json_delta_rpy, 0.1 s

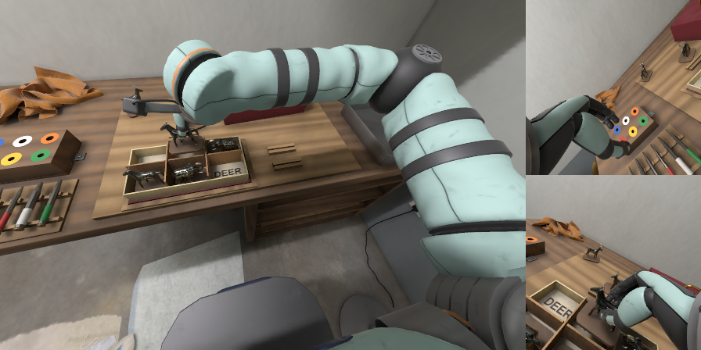R 519 68 115, 3 37 -93, 100 -1 3, 9, tips 13 27 104, 18 51 105, 3 48 105. L 472 410 245, 0 0 -100, -100 0 0, 33, tips 13 -17 105, 18 -62 106, 4 -62 105. Base. Camera 201 -19 397, 51 -18 -84, -24 -97 6

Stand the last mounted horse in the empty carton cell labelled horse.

{"right": {"position": {"x": 0.0, "y": 0.6, "z": -0.8}, "rotation": {"roll": 1.3, "pitch": -0.8, "yaw": 1.0}, "grip": 0.00}}
